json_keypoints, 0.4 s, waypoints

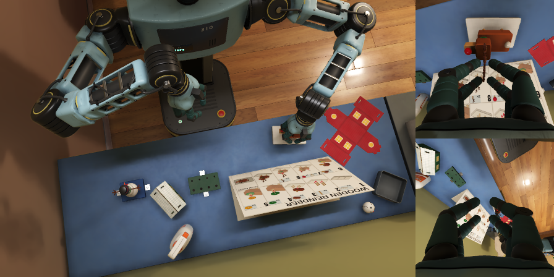R 328 -37 1117, 12 23 -97, -87 50 1, 15, tips 18 -15 131, 19 16 131, -19 16 131, -19 -15 131. L 428 289 868, 23 -4 -97, 19 98 0, 12, tips 19 14 130, 19 -14 131, -19 -12 131, -19 12 131. Base. Camera 557 -49 1869, -18 4 -98, 19 98 0
{"right": {"points": [313.5, -64.1, 1232.7, 342.9, -45.7, 1116.5, 312.5, -28.1, 1117.0], "thumb": [18.4, -15.4, 130.9], "index": [18.6, 15.8, 130.7], "middle": [-18.6, 15.5, 131.2], "ring": [-18.6, -15.4, 131.0]}, "left": {"points": [400.8, 294.0, 984.7, 431.2, 304.9, 868.1, 425.2, 273.7, 867.9], "thumb": [18.6, 13.7, 130.1], "index": [18.6, -14.2, 131.0], "middle": [-18.6, -12.0, 130.5], "ring": [-18.6, 11.9, 130.6]}, "base": [0.0, 0.0, 0.000]}

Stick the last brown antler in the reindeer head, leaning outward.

{"right": {"points": [313.6, -64.3, 1232.7, 342.9, -45.8, 1116.5, 312.5, -28.2, 1116.9], "thumb": [18.3, -15.1, 130.9], "index": [18.6, 15.4, 130.9], "middle": [-18.6, 14.9, 130.7], "ring": [-18.6, -15.0, 131.0]}, "left": {"points": [401.4, 292.7, 1019.1, 432.4, 306.2, 902.4, 425.4, 269.8, 902.3], "thumb": [18.6, 16.6, 130.8], "index": [18.6, -16.2, 131.0], "middle": [-18.6, -16.3, 131.3], "ring": [-18.6, 16.7, 131.1]}}
